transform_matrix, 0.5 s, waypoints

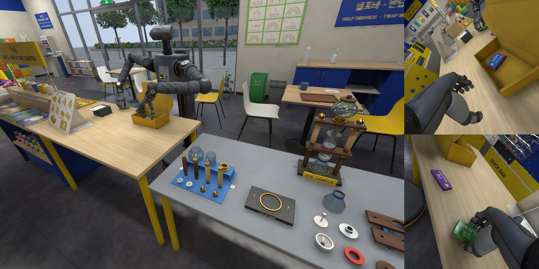R 325 -438 801, 0 0 -100, 64 77 0, 35, tips 15 20 125, 21 70 126, 4 70 125, -13 70 122, -28 66 109. L 463 199 933, 0 0 -100, -21 98 0, 60, tips 15 -9 124, 21 -84 126, 4 -85 125, -13 -85 121, -28 -87 109. Base. Camera 1046 1179 1394, -65 -56 -51, -63 77 -4
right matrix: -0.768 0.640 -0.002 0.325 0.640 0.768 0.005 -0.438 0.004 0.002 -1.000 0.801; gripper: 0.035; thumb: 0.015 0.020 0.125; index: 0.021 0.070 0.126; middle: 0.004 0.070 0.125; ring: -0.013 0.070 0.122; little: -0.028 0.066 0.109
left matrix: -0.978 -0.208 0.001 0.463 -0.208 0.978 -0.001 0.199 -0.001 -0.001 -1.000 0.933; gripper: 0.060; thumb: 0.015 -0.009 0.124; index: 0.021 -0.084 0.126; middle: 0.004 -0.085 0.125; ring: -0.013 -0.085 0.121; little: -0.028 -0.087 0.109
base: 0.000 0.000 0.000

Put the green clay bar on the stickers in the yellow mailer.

right matrix: -0.804 0.594 0.001 0.331 0.594 0.804 0.001 -0.421 0.000 0.002 -1.000 0.895; gripper: 0.019; thumb: 0.014 0.044 0.118; index: 0.020 0.056 0.123; middle: 0.004 0.063 0.123; ring: -0.012 0.067 0.121
left matrix: -0.978 -0.208 0.002 0.463 -0.208 0.978 -0.001 0.200 -0.001 -0.001 -1.000 0.934; thumb: 0.015 -0.010 0.125; middle: 0.004 -0.084 0.126
